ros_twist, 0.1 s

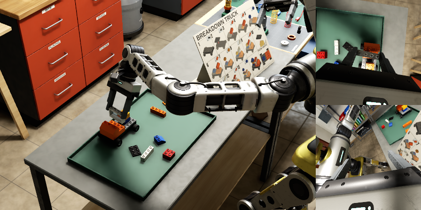R 325 -66 1171, -39 79 -48, 90 20 -40, 110. L 460 542 974, -9 45 -89, 98 18 -1, 63. Base. Camera -611 1185 1989, 62 -48 -62, -61 -79 -1

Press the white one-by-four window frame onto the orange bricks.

right_twist: {linear: {x: 0.000, y: 0.000, z: 0.000}, angular: {x: 0.00, y: 0.00, z: 0.00}}
right_gripper: {position: 0.110}
left_twist: {linear: {x: 0.030, y: -0.002, z: -0.105}, angular: {x: 0.00, y: 0.00, z: 0.12}}
left_gripper: {position: 0.049}
cmd_vel: {linear: {x: 0.000, y: 0.000}, angular: {z: 0.00}}
